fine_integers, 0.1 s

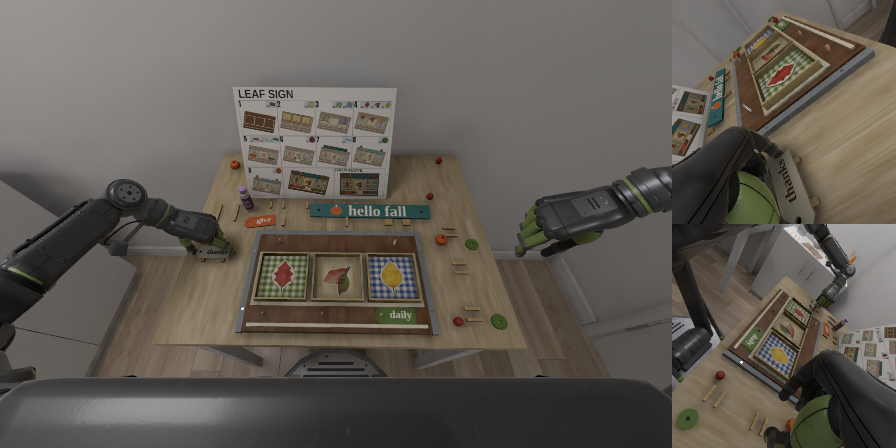R 309 -361 997, -1 0 -100, 1 100 0, 18, tips 15 23 124, 16 70 126, 6 43 74, -10 40 66, -21 39 59. L 406 323 816, -1 -1 -100, 1 100 -1, 59, tips 15 3 125, 15 -97 126, 7 -44 74, -10 -40 66, -22 -39 59. Base. Head 0 56. Camera 93 0 1407, 56 0 -83, 0 -100 0
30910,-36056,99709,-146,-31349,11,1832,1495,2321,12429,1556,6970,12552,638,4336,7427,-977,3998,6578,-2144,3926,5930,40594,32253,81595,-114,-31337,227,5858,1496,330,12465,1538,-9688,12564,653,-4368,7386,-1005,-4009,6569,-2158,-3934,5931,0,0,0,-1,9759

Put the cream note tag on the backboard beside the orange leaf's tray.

30926,-36052,99705,-145,-31363,12,1840,1508,2275,12439,1550,6952,12548,635,4346,7448,-988,4014,6541,-2089,3941,5889,40589,32254,81604,-114,-31351,228,4273,1502,-510,12616,1541,-8931,12717,652,-4364,7148,-1006,-4009,6329,-2048,-3931,5691,-20,-1,0,20,9768
